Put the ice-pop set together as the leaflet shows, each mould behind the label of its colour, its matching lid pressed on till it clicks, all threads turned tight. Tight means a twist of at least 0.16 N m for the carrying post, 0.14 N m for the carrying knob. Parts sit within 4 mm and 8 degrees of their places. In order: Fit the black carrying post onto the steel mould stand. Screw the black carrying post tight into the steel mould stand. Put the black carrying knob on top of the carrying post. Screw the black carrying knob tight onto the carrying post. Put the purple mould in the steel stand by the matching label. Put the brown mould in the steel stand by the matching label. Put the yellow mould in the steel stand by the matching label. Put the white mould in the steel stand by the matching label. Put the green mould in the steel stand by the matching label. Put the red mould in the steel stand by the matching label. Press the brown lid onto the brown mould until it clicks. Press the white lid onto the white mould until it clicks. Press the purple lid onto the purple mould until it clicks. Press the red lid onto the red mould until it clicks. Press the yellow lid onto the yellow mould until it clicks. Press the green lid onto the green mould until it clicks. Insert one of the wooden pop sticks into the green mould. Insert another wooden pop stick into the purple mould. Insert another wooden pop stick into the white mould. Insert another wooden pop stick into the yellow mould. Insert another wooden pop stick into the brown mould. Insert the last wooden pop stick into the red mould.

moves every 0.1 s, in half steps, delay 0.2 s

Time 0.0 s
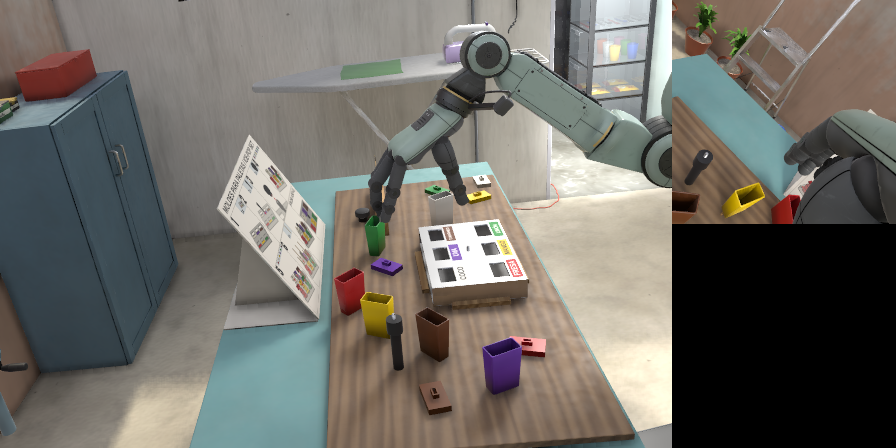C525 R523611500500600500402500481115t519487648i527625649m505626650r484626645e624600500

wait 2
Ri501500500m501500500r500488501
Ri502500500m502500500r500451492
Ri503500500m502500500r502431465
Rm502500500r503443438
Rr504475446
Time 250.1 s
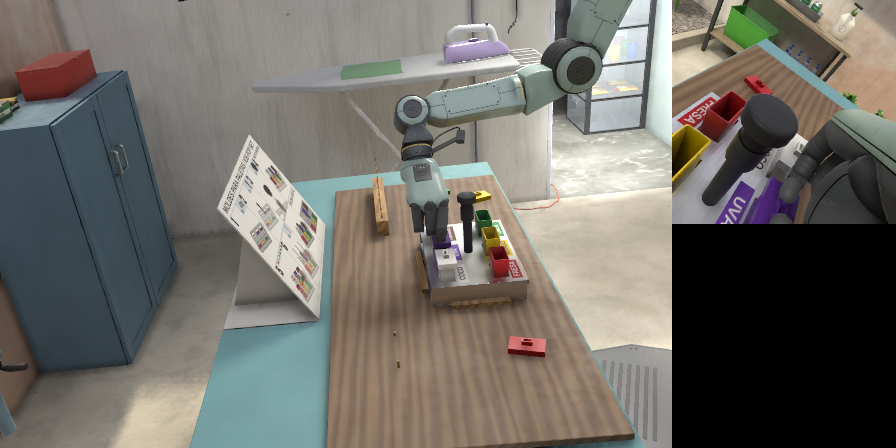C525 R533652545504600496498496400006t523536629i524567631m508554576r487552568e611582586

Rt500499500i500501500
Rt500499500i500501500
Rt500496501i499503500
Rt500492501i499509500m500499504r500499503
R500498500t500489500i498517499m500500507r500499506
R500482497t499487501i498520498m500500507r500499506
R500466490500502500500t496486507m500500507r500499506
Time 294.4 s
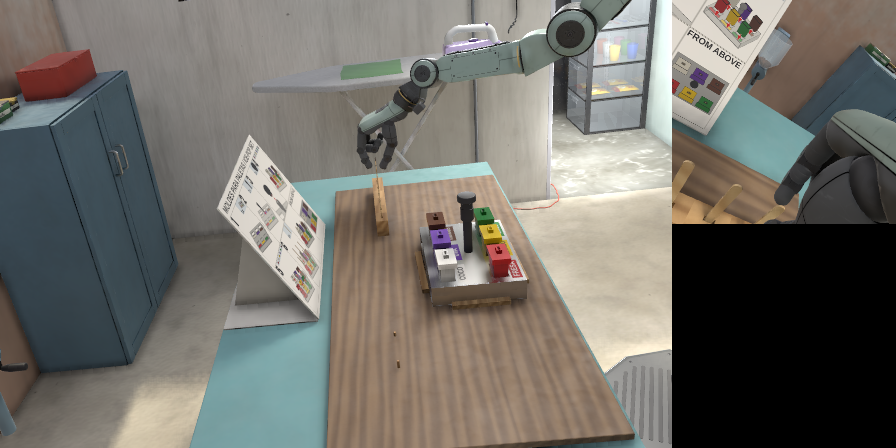C525 R508646644490600502402490519006t520538648i521574650m508553590r486548580e619568607

Rt500503500i500497500
Rt500503500i500497500
Rt500503500i500496500
Rt500503500
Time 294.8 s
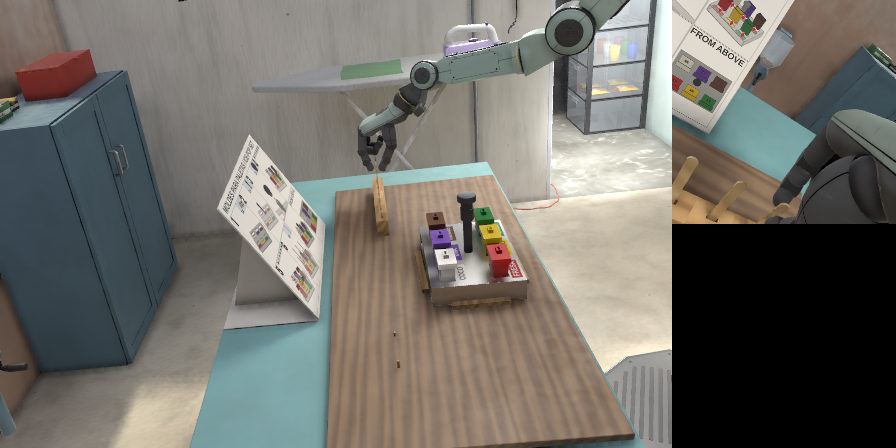C525 R508647644490600502402490518001t519542648i521570650m508553590r486548580e618568608

Rt500503500i500496500
Rt500503500i500496500
Rt500503500i500496500
Rt500499500i500499500
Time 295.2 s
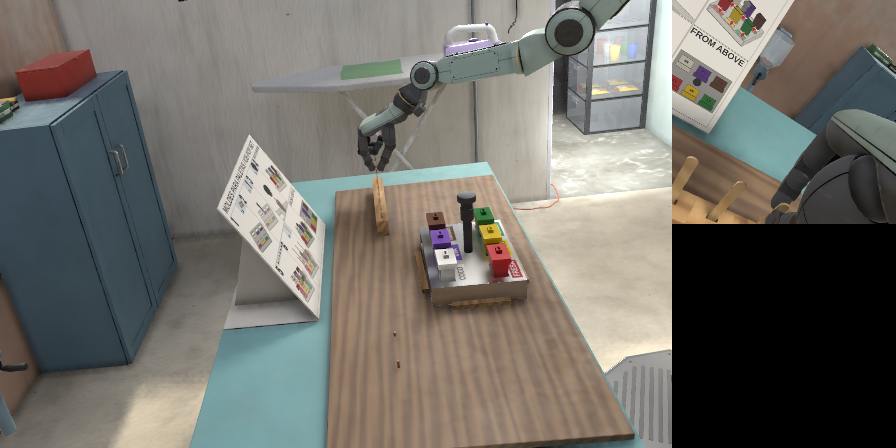C525 R508647644490600502402490518000t519545648i522566650m508553590r486548580e618568608

Rt501503499i501496499m500500499r500500499
Rt501507497i501493497m500499496r500500496
Rt501510497i501491496
Rm500500496r500500496
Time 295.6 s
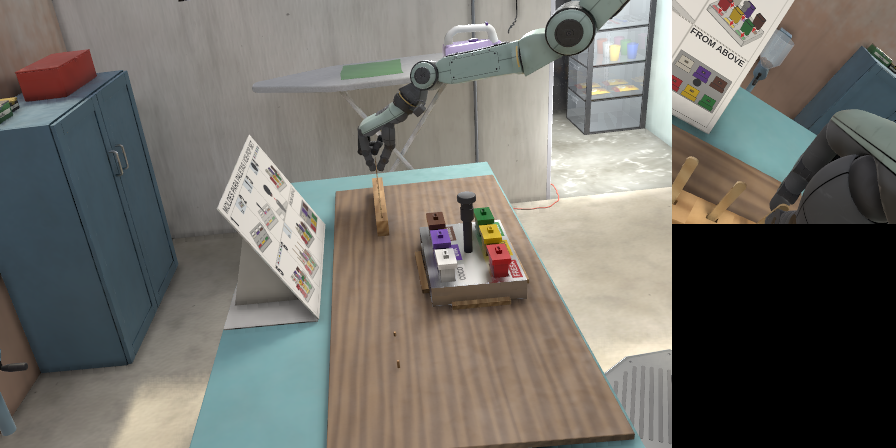C525 R508647644490600502402490518000t519546648i522564650m508553590r486548580e618568608

Rm500500496r500500497
R500496500m500500496r500500497
R500480500m500500496r500501497
R500460500m500500496r500501497
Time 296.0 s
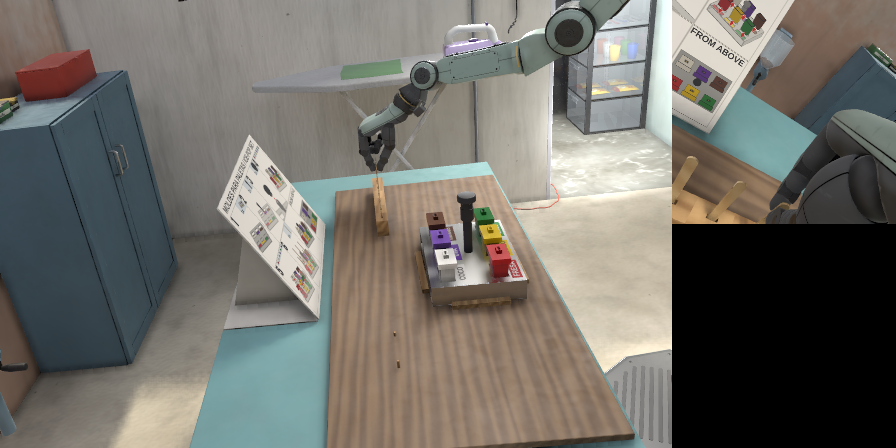C525 R508647644490600502402490518000t519548648i522564650m508552584r486549574e618568608

R500444500
R505438493m500500497r500501497
R519446472
R535464450m500501498r500501498
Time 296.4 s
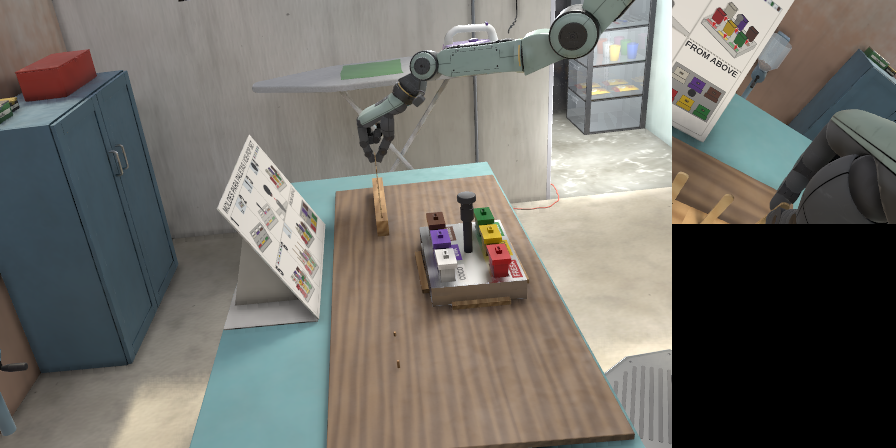C525 R508639644490599502402490518000t519548648i522564650m508552579r486550571e621570606

R545472434
R552472421
R559474416m500501499r500501499
R559476413
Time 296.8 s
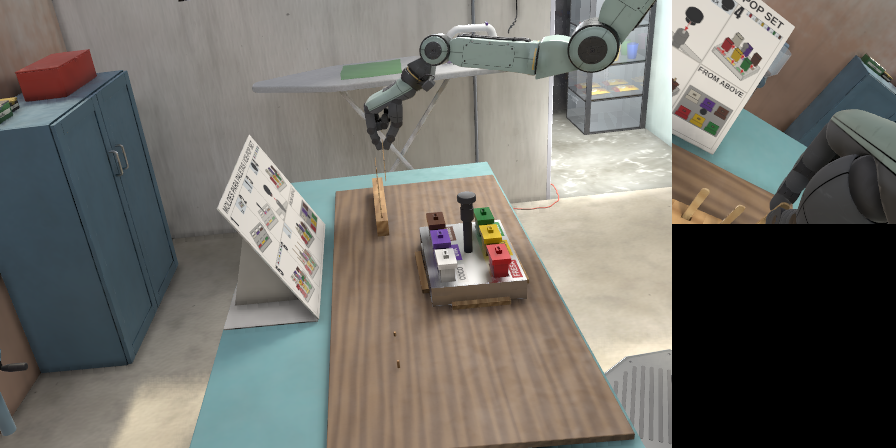C525 R514629635490599502402490518000t519548648i522564650m508553577r486551568e630578600

R559478413499500498500
R559480413
R559482413499500498500
R559484413
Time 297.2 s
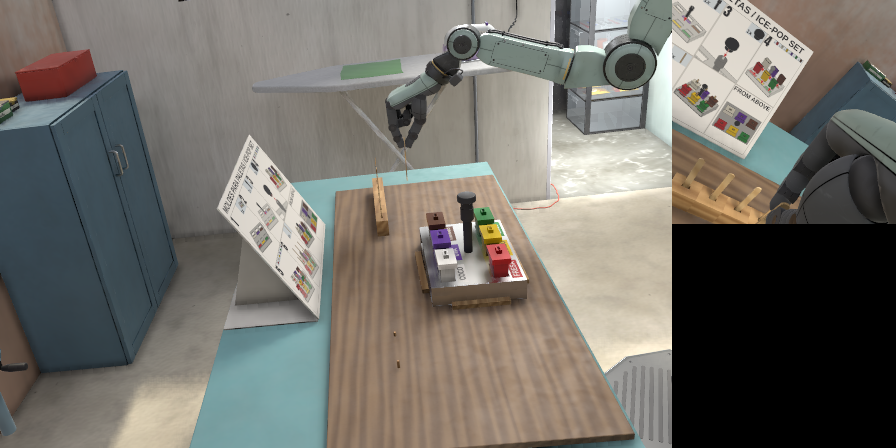C525 R527623616489599503402489519000t519548648i522564650m508554576r486552567e644586590

R561486412
R559490410
R559496410
R561500412499500498500
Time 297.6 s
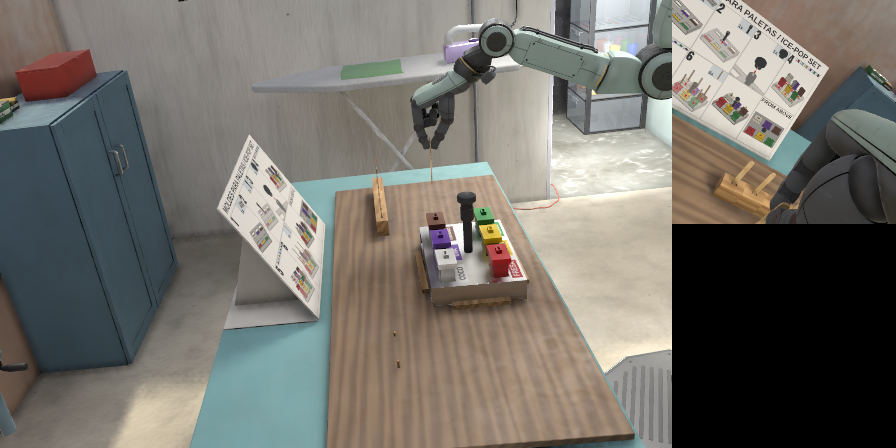C525 R540619597489599503402489519000t519548648i522564650m508554576r486552567e658590583

R559502413
R557502414
R548508429
R531514453
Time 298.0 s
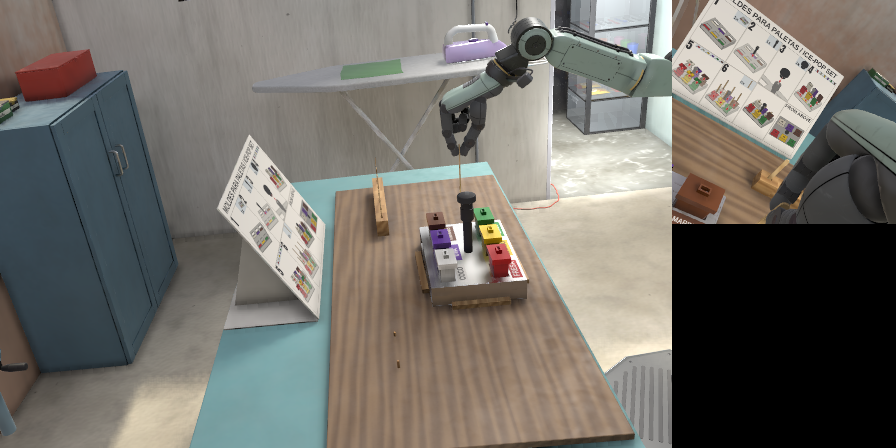C525 R553618578489599503403489519000t519548648i522564650m508554576r486552567e671592579

R516514475
R505508491
hold
hold
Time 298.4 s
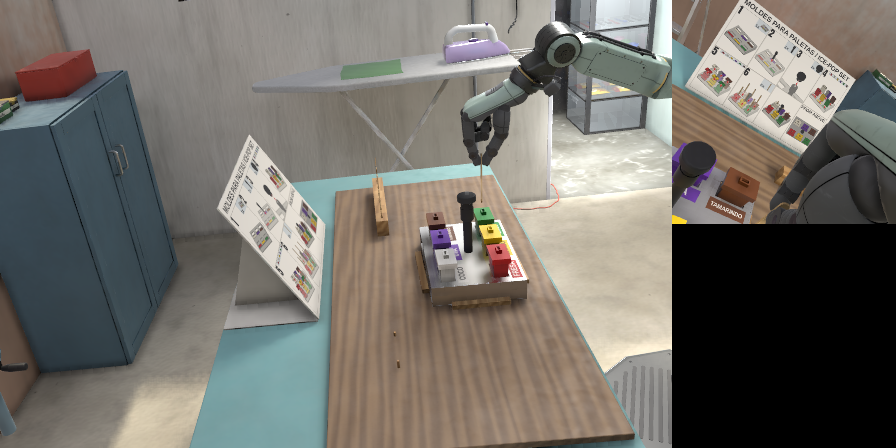C525 R561620567489599503402489519000t519548648i522564650m508554576r486552567e678592579

hold
R499502498497512500500
R499504498496524498500
R500504500497528500500
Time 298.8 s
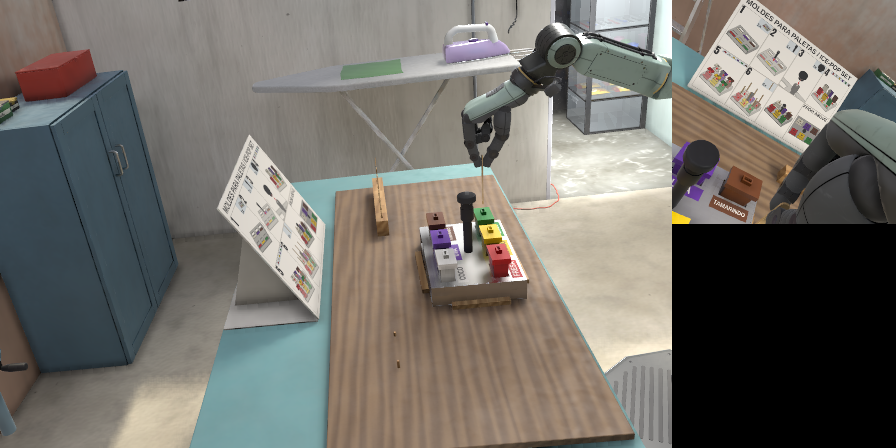C525 R561621567490599502403490520000t519548648i522564650m508554576r486552567e678592579

R500504500497526500500
R500508500
R500514500500504500500
R500520500
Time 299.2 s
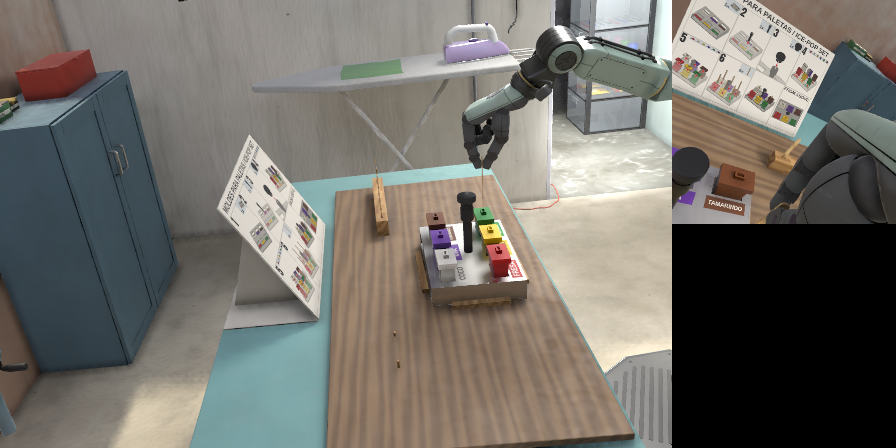C525 R561622567491600501408491539000t519548648i522564650m508554576r486552567e676592579

R500520500
R500514500
hold
R500500500
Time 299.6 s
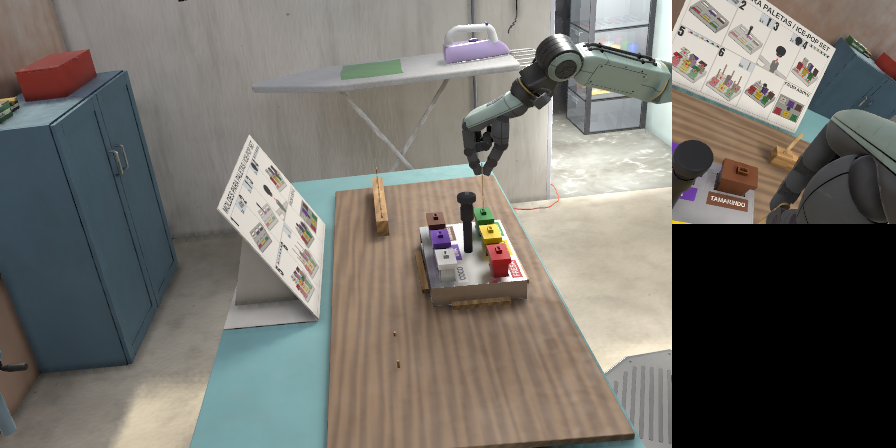C525 R561625567491600501408491539000t519548648i522564650m508554576r486552567e677592579

hold
R500502500
R500516500
R500532500
R500550500t502508497
R500560500
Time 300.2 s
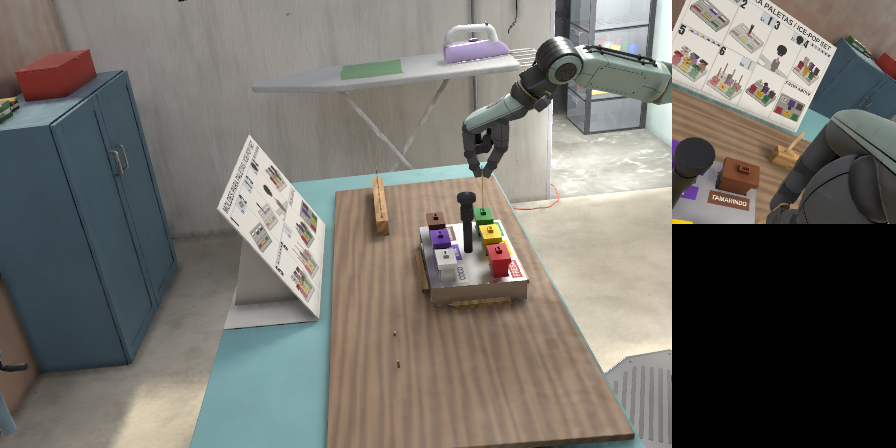C525 R561627567491600501408491539000t519548648i522564650m508554576r486552567e677592579

R500560500
R502552499
R503538500
R501524502
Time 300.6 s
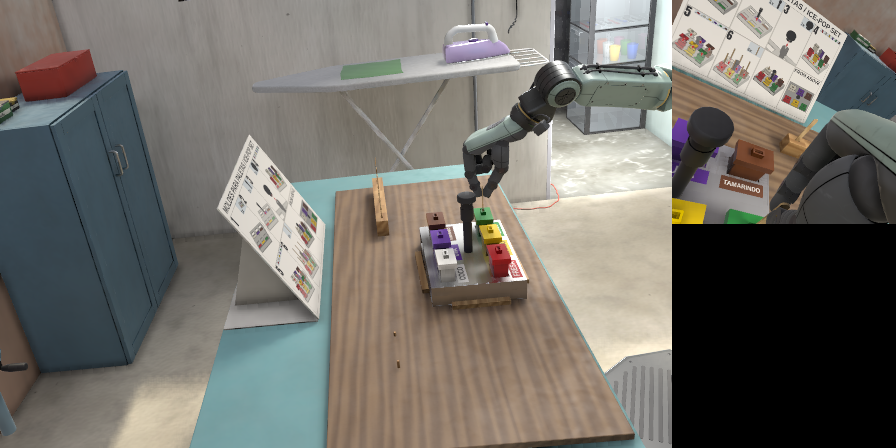C525 R561639567491600501408491539000t519548648i522564650m508554576r486552567e679592580

R500512500
hold
hold
hold
